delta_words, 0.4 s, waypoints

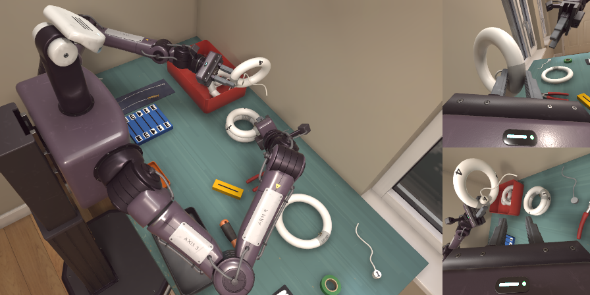R 202 832 689, -8 52 85, 57 72 -39, 34. L 115 833 885, 88 -1 -48, -44 39 -81, 29. Base. Camera 1134, 7 81 58, 100 -8 0

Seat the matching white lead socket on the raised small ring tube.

R right 1 down 24 near 25 tipnear 7 ccw 3 tipright 15 L left 52 up 7 away 105 tipaway 11 ccw 9 tipleft 21 close 29 B500500500
